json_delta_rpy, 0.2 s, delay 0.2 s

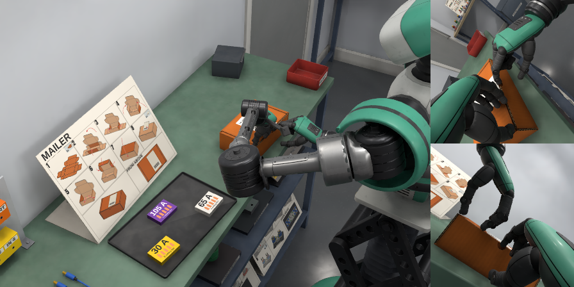R 420 -115 932, 81 14 -58, 57 9 82, 28, tips 15 17 125, 15 76 125, 7 43 74, -10 40 66, -21 39 59. L 445 -33 966, 25 1 -97, -3 100 0, 36, tips 14 -21 124, 21 -73 126, 4 -73 125, -12 -73 122, -27 -75 109. Base. Camera -206 1082 2043, 45 -61 -65, -81 -59 -1

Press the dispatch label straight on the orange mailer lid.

{"right": {"grip": 0.31}, "left": {"position": {"x": 7.0, "y": -12.6, "z": 3.2}, "rotation": {"roll": 1.8, "pitch": 6.1, "yaw": 0.6}, "grip": 0.37, "thumb": {"thumb_x": -1.3, "thumb_y": 2.3, "thumb_z": 0.0}}}
